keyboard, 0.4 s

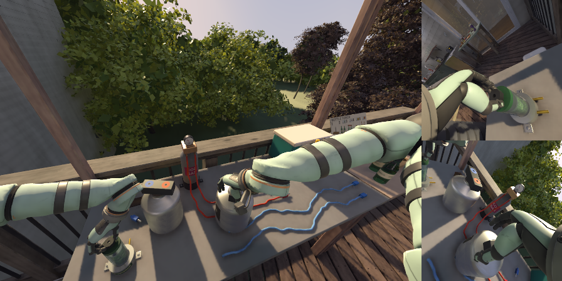R 64 395 285, 0 100 0, -55 0 83, 63, tips 12 1 104, 20 77 105, 5 77 106. L -316 517 206, 0 100 0, 67 0 75, 20, tips 15 -23 104, 19 -56 105, 7 -55 105. Base. Camera 667, 1 53 85, 100 -1 0

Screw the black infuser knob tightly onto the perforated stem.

R> x1 L> a1 e47 x16 thumb -1 0 0
